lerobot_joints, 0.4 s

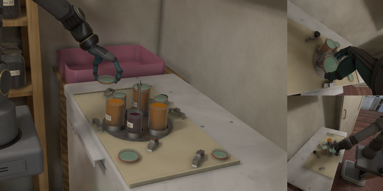R joints -60 4 -25 121 -45 49 96, 421 147 145, 0 0 -100, 85 -53 0, 53, tips 13 6 104, 18 72 105, 3 71 105. Torso joints 554. Base. Camera 71 -927 562, 38 84 -39, 92 -39 5
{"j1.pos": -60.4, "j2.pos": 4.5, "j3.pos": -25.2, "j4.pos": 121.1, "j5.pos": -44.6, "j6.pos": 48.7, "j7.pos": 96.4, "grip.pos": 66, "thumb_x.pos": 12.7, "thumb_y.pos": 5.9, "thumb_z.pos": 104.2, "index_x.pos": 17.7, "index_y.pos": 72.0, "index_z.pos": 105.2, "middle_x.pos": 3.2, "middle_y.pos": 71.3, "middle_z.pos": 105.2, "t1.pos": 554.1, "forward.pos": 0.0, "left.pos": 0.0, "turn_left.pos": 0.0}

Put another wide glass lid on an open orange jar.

{"j1.pos": -53.7, "j2.pos": -5.7, "j3.pos": -30.2, "j4.pos": 129.8, "j5.pos": -50.8, "j6.pos": 43.6, "j7.pos": 88.7, "grip.pos": 48, "thumb_x.pos": 13.7, "thumb_y.pos": 24.3, "thumb_z.pos": 102.3, "index_x.pos": 17.0, "index_y.pos": 60.2, "index_z.pos": 104.2, "middle_x.pos": 3.6, "middle_y.pos": 64.6, "middle_z.pos": 104.3, "t1.pos": 554.1, "forward.pos": 0.0, "left.pos": -0.1, "turn_left.pos": 0.0}
